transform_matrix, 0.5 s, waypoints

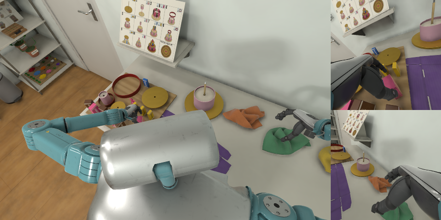R 421 -319 295, -7 42 -91, 99 17 0, 81, tips 15 -2 124, 21 95 126, 4 95 125. L 409 333 117, 7 -26 -96, -97 -26 0, 40, tips 15 -9 125, 15 -84 125, 6 -44 74. Base. Camera -28 -77 990, 50 27 -83, 32 -94 -12
right matrix: -0.158 0.985 -0.070 0.421 0.891 0.172 0.420 -0.319 0.425 0.004 -0.905 0.295; gripper: 0.081; thumb: 0.015 -0.002 0.124; index: 0.021 0.095 0.126; middle: 0.004 0.095 0.125
left matrix: 0.251 -0.966 0.066 0.409 -0.930 -0.259 -0.260 0.333 0.268 0.004 -0.963 0.117; gripper: 0.040; thumb: 0.015 -0.009 0.125; index: 0.015 -0.084 0.125; middle: 0.006 -0.044 0.074
base: 0.000 0.000 0.000

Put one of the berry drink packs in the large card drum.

right matrix: -0.158 0.985 -0.070 0.421 0.891 0.172 0.420 -0.318 0.425 0.004 -0.905 0.295; gripper: 0.082
left matrix: 0.250 -0.966 0.067 0.410 -0.930 -0.259 -0.260 0.334 0.268 0.003 -0.963 0.098; thumb: 0.015 -0.008 0.124; index: 0.016 -0.085 0.125
